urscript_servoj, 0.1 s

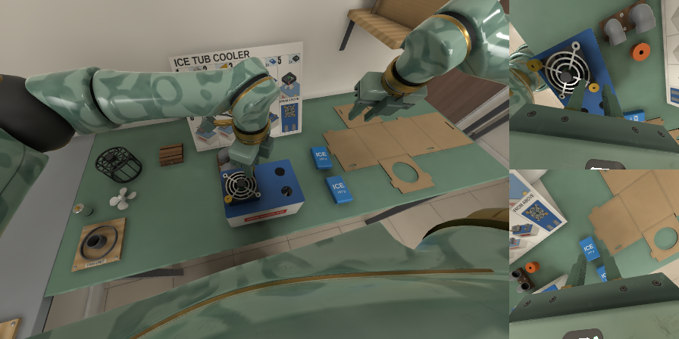R joints 116 85 -100 134 -136 106 38, 405 -381 214, 31 -12 -94, -39 -92 -1, 30. L joints 98 0 -93 98 -124 106 115, 372 -78 150, -1 0 -100, 77 -64 -1, 31. Torso joints 298. Base. Camera 148 -19 518, 50 -15 -85, -28 -96 0
servoj([2.0252, 1.4911, -1.7489, 2.3333, -2.3716, 1.8431, 0.6611]) # right
rq_move(186) # right
servoj([1.7146, -0.0038, -1.6179, 1.7145, -2.1657, 1.8463, 2.0130]) # left
rq_move(184) # left
set_torso([0.298])
set_base([0.000, 0.000, 0.0000])

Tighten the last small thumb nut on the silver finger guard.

servoj([2.0248, 1.4904, -1.7492, 2.3319, -2.3714, 1.8424, 0.6610]) # right
servoj([1.7139, -0.0022, -1.6253, 1.7121, -2.1619, 1.8368, 1.9786]) # left
rq_move(255) # left
